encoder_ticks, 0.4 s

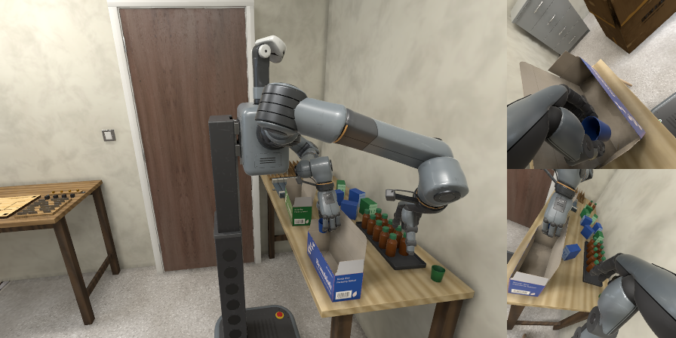R joints 81 128 -102 113 143 -62 -85, 347 -478 1142, -1 0 -100, 42 91 0, 96, tips 16 -12 122, 29 106 124, 6 107 125, -18 107 121. L joints 52 8 -87 115 37 -84 22, 255 -175 1013, 11 34 -93, -3 94 34, 30, tips 17 -22 123, 26 -70 125, 6 -68 124, -14 -63 121. Torso joints 833. Base. Camera -105 -1011 1535, 11 94 -32, 99 -12 -3
2972,3503,890,3332,3671,1338,1081,96,16,-12,122,29,106,124,6,107,125,-18,107,121,2637,2143,1061,3354,2471,1097,2302,30,17,-22,123,26,-70,125,6,-68,124,-14,-63,121,833,0,0,2048

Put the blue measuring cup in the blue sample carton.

2972,3503,890,3332,3671,1338,1081,96,17,-12,122,29,106,124,6,107,125,-18,107,121,2613,2148,1036,3313,2459,1143,2290,15,18,-32,121,25,-63,124,6,-66,123,-14,-64,121,833,0,0,2048
